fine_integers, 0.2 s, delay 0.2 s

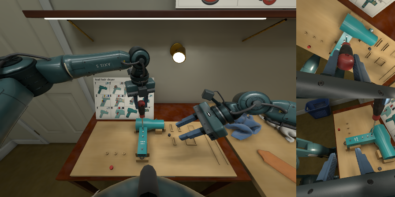R 326 -119 979, 1 77 -64, 100 0 0, 42. L 453 32 988, -1 0 -100, 31 -95 0, 31. Base. Head 0 38. Camera 116 0 1289, 79 0 -61, 0 -100 0
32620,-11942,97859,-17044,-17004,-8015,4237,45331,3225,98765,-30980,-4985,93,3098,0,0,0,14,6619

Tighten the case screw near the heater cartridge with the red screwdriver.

32614,-11939,97838,-17046,-17004,-8016,4237,45226,2982,98785,-28114,-13929,90,0,-1,0,0,19,6620
